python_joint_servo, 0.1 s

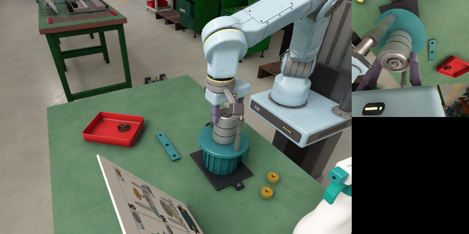R joints -41 40 -35 72 -3 89 70, 605 226 1009, -1 0 -100, 100 1 -1, 58. Torso joints 452. Camera 901 626 1364, -33 -74 -58, -90 43 -2
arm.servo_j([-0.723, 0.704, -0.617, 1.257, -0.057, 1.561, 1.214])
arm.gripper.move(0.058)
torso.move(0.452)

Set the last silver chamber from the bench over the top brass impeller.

arm.servo_j([-0.724, 0.704, -0.617, 1.262, -0.053, 1.554, 1.216])
arm.gripper.move(0.072)
